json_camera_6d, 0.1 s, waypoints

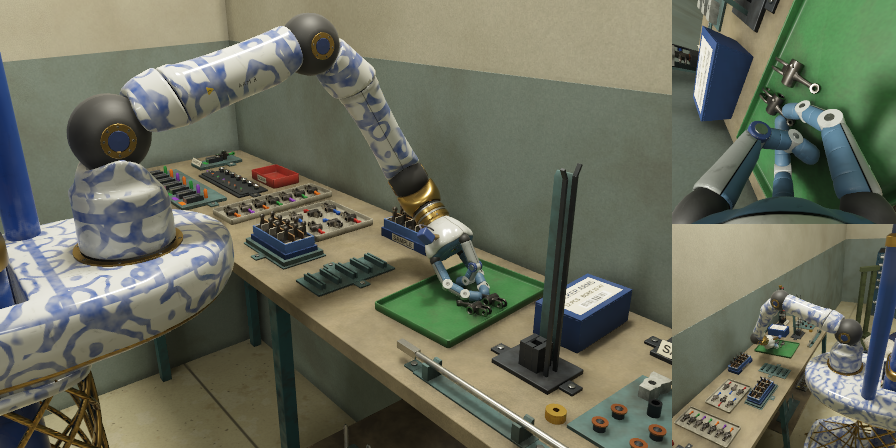R 252 120 1095, 46 81 -36, -35 54 77, 14, tips 0 28 101, 8 2 144, -8 2 143. Base. Camera 539, -4 -93 -37
{"arm": {"position": [0.252, 0.120, 1.095], "rotation": [-0.815, 0.231, -0.532, -0.350, 0.535, 0.768], "gripper": 0.014, "thumb": [0.000, 0.028, 0.101], "index": [0.008, 0.002, 0.144], "middle": [-0.008, 0.002, 0.143]}, "base": [0.000, 0.000, 0.000]}

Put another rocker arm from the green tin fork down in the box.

{"arm": {"position": [0.251, 0.112, 1.092], "rotation": [-0.819, 0.228, -0.526, -0.346, 0.534, 0.771], "gripper": 0.000, "thumb": [0.000, 0.029, 0.101], "index": [-0.003, 0.002, 0.139], "middle": [0.002, 0.003, 0.139]}, "base": [0.000, 0.001, 0.000]}
